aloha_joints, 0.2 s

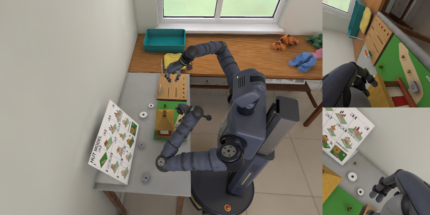R joints 112 57 -79 117 89 -84 44, 478 -192 313, 0 0 -100, 95 31 0, 21, tips 15 29 124, 24 64 125, 6 65 125, -10 40 66, -21 39 60. L joints 67 16 -65 136 43 -99 16, 384 -37 166, 47 14 -87, -29 96 0, 30, tips 15 -16 125, 15 -79 126, 7 -43 74, -10 -40 66, -21 -39 60. Torso joints 573. Base. Camera 201 717 1187, 24 -59 -77, -94 -33 -4
[1.171, 0.274, -1.129, 2.373, 0.742, -1.730, 0.286, 0.32, 0.015, -0.016, 0.125, 0.015, -0.079, 0.126, 0.007, -0.043, 0.074, -0.010, -0.040, 0.066, -0.021, -0.039, 0.060, 1.963, 1.000, -1.372, 2.046, 1.554, -1.472, 0.772, 0.21, 0.015, 0.029, 0.124, 0.024, 0.064, 0.125, 0.006, 0.065, 0.125, -0.010, 0.040, 0.066, -0.021, 0.039, 0.060, 0.573, 0.000, 0.000, 0.000]

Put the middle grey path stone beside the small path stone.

[1.187, 0.371, -0.994, 2.360, 0.868, -1.768, 0.293, 0.32, 0.015, -0.015, 0.125, 0.015, -0.079, 0.126, 0.007, -0.043, 0.074, -0.010, -0.040, 0.066, -0.021, -0.039, 0.060, 1.963, 0.999, -1.372, 2.045, 1.554, -1.472, 0.772, 0.21, 0.015, 0.029, 0.124, 0.024, 0.065, 0.125, 0.006, 0.064, 0.125, -0.010, 0.040, 0.066, -0.021, 0.039, 0.059, 0.573, 0.000, 0.000, 0.000]
